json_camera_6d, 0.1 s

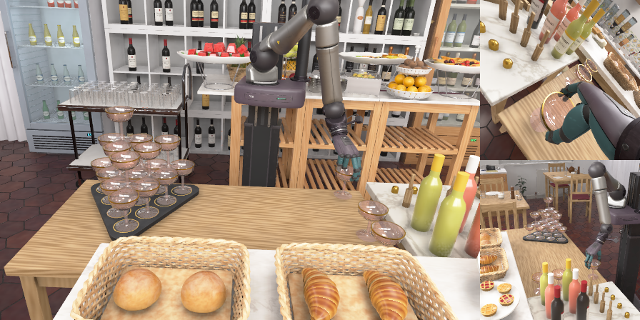R 387 46 1283, -4 92 39, 34 38 -86, 77, tips 15 1 124, 24 95 126, 6 90 125, -9 40 60, -21 40 54. Base. Camera 639, 4 -92 -39
{"arm": {"position": [0.387, 0.046, 1.283], "rotation": [0.939, -0.101, 0.330, 0.343, 0.379, -0.860], "gripper": 0.077, "thumb": [0.015, 0.001, 0.124], "index": [0.024, 0.095, 0.126], "middle": [0.006, 0.090, 0.125], "ring": [-0.009, 0.040, 0.060], "little": [-0.021, 0.040, 0.054]}, "base": [0.000, 0.000, 0.000]}

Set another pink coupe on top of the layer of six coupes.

{"arm": {"position": [0.334, 0.018, 1.266], "rotation": [0.958, -0.077, 0.275, 0.283, 0.386, -0.878], "gripper": 0.062, "thumb": [0.015, 0.020, 0.126], "index": [0.024, 0.089, 0.127], "middle": [0.006, 0.078, 0.124], "ring": [-0.010, 0.040, 0.058], "little": [-0.021, 0.040, 0.052]}, "base": [0.000, 0.000, 0.000]}
